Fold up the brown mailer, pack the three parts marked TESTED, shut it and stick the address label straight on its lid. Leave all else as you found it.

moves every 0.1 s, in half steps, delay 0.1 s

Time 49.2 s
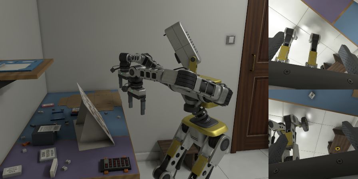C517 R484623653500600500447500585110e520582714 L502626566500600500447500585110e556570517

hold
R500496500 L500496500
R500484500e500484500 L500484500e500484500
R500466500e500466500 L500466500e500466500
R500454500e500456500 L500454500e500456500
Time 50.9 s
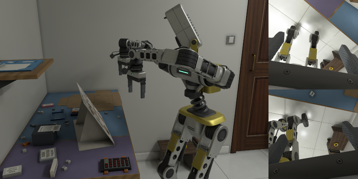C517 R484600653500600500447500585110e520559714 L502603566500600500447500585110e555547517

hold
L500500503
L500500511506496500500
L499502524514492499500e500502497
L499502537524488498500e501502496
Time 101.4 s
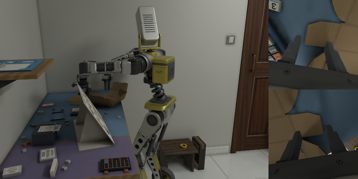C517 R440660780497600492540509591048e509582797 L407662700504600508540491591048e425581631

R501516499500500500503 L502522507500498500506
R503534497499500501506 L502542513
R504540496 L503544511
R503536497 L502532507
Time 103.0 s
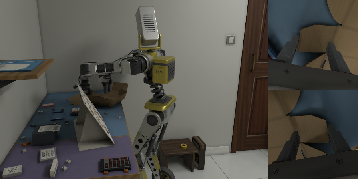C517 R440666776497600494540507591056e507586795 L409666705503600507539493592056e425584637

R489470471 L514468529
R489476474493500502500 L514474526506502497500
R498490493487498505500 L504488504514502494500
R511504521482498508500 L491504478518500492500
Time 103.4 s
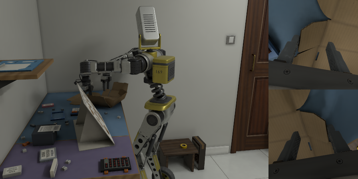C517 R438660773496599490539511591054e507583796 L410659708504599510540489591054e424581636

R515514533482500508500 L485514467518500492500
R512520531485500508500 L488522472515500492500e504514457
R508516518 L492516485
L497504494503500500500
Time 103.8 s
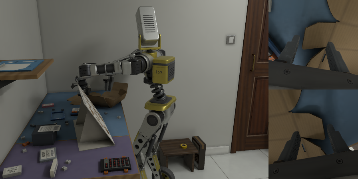C517 R441663779491598480539522590054e514587800 L407663702509598520539478590054e425584627

hold
hold
R500512500500502500497 L500514503499500499497
R501524501501502499494 L502526504497500500494
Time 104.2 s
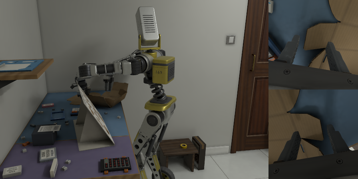C517 R441664779491597480539522589051e514587800 L407664702509598520539478589051e425585627

R503530503 L502528504
R501526501e496506496 L500524506
R497514492499500501500 L506514514503502500500
R492498482494500503500 L509500522506502497500
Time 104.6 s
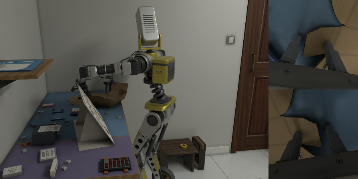C517 R441669779491598480539522589048e513589799 L408669704509598520540478589048e425588630

R492484479492500503500 L508484521508500497500
R492474485490500505500 L508472515510500495500
R492468482490500505500 L509466517510500495500
R489466476492500503500 L511466524508500497500
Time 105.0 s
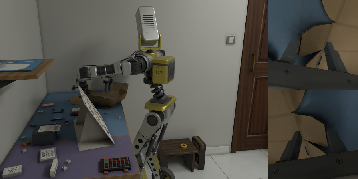C517 R440665776488596475539528588048e513589799 L409665707511596525539472588048e425587629

R486466468 L514466532
R481468458499500501500 L519468542
R477478451496500502500 L523478549503500497500e498490531
R475490447492500503500 L523490554507500495500e500496533
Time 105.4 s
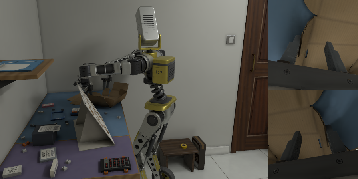C517 R436658768487595472539531587048e512586799 L413658715512595528539469587048e425585631

R477504446486500506500 L523504554514500494500
R477516446481500509500 L525516553519500491500
R480530457479500511500e497532492 L519530542522500491500
R486536471481500509500 L511536529521500492500
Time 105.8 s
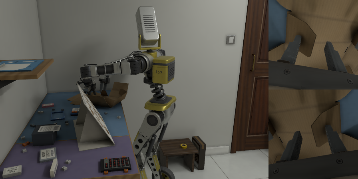C517 R431660755482589459536545582048e508591795 L419660727518589541536455582048e425590638

R494526486489500506500 L506526514513500495500
R499506499499500501500 L503506503501500499500
R505484513512500492500 L495484490486500503500
R509470522525500482500 L489470479471500508500
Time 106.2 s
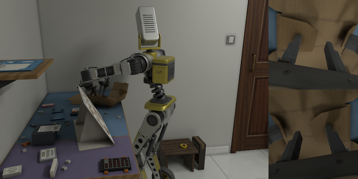C517 R430663754480588456535548580048e508594795 L419663729520588544535452580048e426593638

R512474528530498473500 L486474471461502507500
R512486531531498469500 L485488469456502503500
R511500532529496469500 L483500471457504499500e506476561
R508506529524496471500 L485506475462504497500
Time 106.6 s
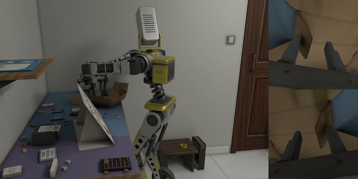C517 R433659761503598480541518589048e499585789 L416659722517598512539482591048e426584649

R508510527520496472500 L486510476467504497500
R508514524516496477500 L486514476473504497500
R508524521509498487500 L489524479484502499500
R508530518503500497460 L492530482494500500460
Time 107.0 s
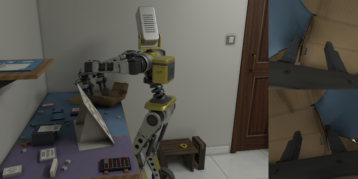C517 R434661766519598491540501591048e493586782 L413661717519598493540499591048e428585657

R506520511500500500460 L495520490499500501460
R502506504500500500460 L498506496500500500460
R500500500501500501484
Re497492500
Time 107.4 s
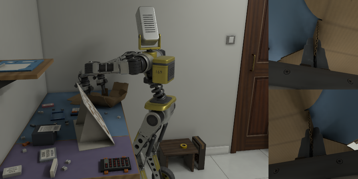C517 R435665768519598492541500591003e493588782 L412665715519598492540500591002e428587657

hold
hold
hold
R501498501506500514500 L501498499505500513500
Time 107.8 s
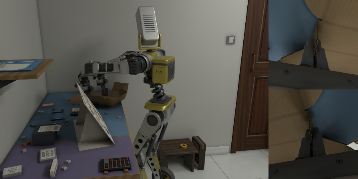C517 R435665768519598492541500591002e492587782 L412665715519598492540500591003e428587657

R504494498512500525500 L506494497509500525500
R507494498512500531500 L507494495512500531500
R507494498512500531500 L507494495514500529500
R507496498515500531500 L507494495514500529500e492468471
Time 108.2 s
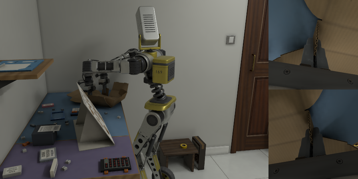C517 R437663767498600501540500591002e501582791 L414663715498600501540500592003e425581648

R508496497515500531500 L507496495512500531500e496470477
R510498498514500532500 L508496497512500531500e498476485
R510498498514500532500 L510498495512500531500e500480489
R510500498515500531500e523492516 L510498495512500531500
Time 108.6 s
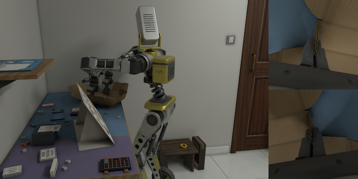C517 R439661766474596511540500591002e507578796 L416661714474596511540500592003e425575644

R511500497514500529500e520498513 L510498495512502531500
R511502497514500529500e517508514 L508500494512502531500
R511504497514500529500e515518511 L508502494512500531500
R510504498512500528500 L510502495511500529500
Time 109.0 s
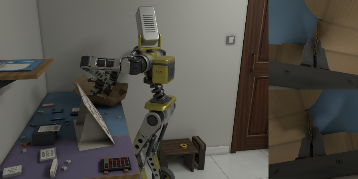C517 R441660765455587520540500592002e511578798 L418660713455587520541500591003e425574643

R508504497512500525520 L508502497509500525500
R506506500508502515500 L504502498506500514500
L500504500502500504500
R499502501500500500500
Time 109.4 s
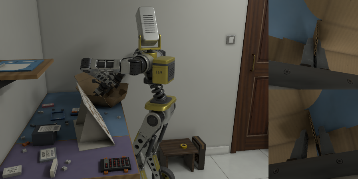C517 R442661765442577526541500591022e514583800 L419660712443578526540500591003e425578644

R499500501498500496500
R500498500494500483500
R501496499486500468500
R503496500480500454500
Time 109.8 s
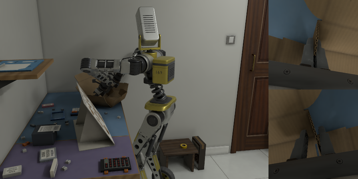C517 R443661765449583523541500591022e513581800 L419660712443578526540500591003e425578644

R503494500477500446500
R504490496475500444500
R507490495475500447500e465492476
R507492495477500454500e464502474
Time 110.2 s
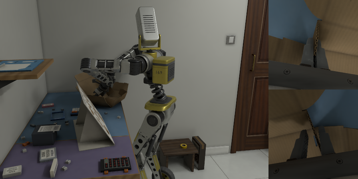C517 R443658765490599505541499591022e506575795 L419660712443578526540500591003e425578644

R505492494482500464478
R504496496489500479500
hold
hold
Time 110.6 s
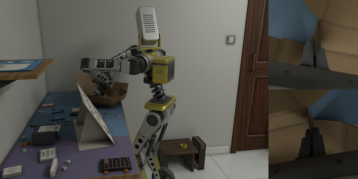C517 R444657764507600497540500591002e502576792 L419660712443578525540500591003e425578644

hold
hold
L497504500500500503523
hold
hold
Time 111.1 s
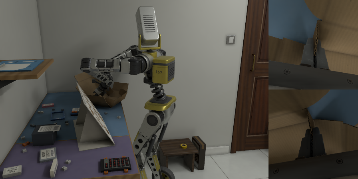C517 R444657764508600496541500591002e502576792 L419661712443578525541500591024e425578644

hold
L510484495500500500503
L528460488
R503502500505500510500 L542444481494508497508
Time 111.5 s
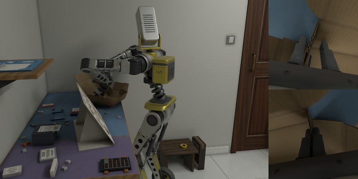C517 R444657764508600496541500591002e502576792 L420660712443578526541500591029e425578643

R508502497511500521500 L549442477483522489500e503440479
R513504495514500529500 L547450476471540481511e509426473
R514506494515500533500 L540464477461554475500
R514508494515500533500 L535474477457564473511
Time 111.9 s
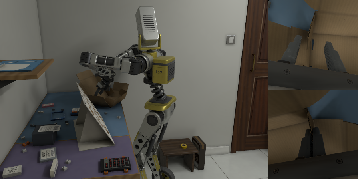C517 R446658763492600504541500591002e508573796 L431647706456587524560509579048e426562637

R514510494514498532500 L532480478457572473500
R515512495514498532500 L528488479461578477508
R515514495514500532500 L525496482468582481500
R514514494515500531500e509524505 L523502484474584484506
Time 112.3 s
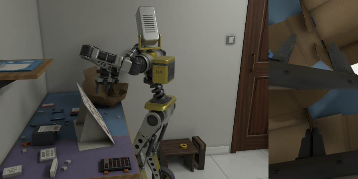C517 R449659762466593515540500592002e513574799 L438643702483598511594513531067e428556634

R511516494514500529500e504528504 L522508485478586485500e497506503
R508512497509500522500e503526503 L519510488484578488504e496506507
R504510498 L514510491488562489500e496508507
L508508494493540493500
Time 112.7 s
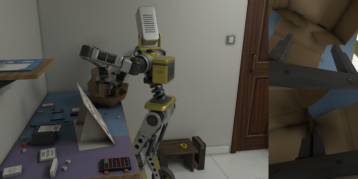C517 R451661761448582523540500592002e514578800 L443644699498600502596503471077e427558635

L501502499497518497500
hold
L500500500
hold
